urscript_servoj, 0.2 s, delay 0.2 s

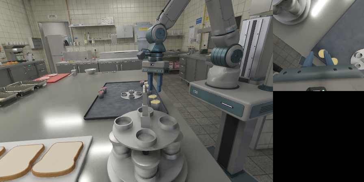R joints 5 18 6 122 4 37 -32, 479 16 981, 6 7 -100, 50 -87 -3, 35. Torso joints 545. Camera 728 522 1170, -29 -90 -33, -95 32 -5
servoj([0.0893, 0.3091, 0.1026, 2.1337, 0.0633, 0.6385, -0.5622])
rq_move(175)
set_torso([0.545])

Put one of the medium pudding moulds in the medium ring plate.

servoj([0.0713, 0.3871, 0.0352, 2.1861, -0.0152, 0.5614, -0.4721])
